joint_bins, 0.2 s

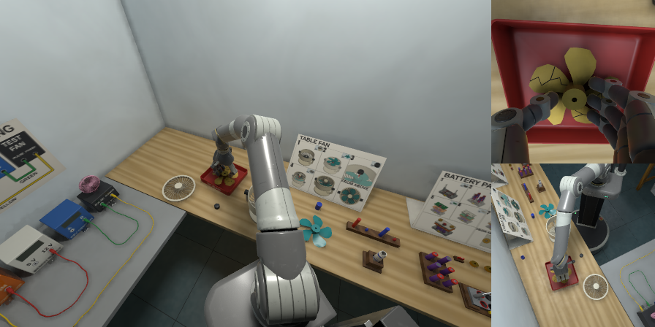R joints 23 64 23 71 -41 57 -41, 734 -110 42, 2 1 -100, 86 51 2, 45, tips 0 -35 175, 30 32 177, 0 33 177, -30 36 177. Torso joints 829. Base. Head -27 46. Camera 12 120 890, 62 -31 -72, -45 -89 0

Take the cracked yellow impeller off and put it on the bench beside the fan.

128 125 128 130 128 129 128 56 128 128 129 128 129 129 128 130 129 128 127 129 128 128 128 128 128 128
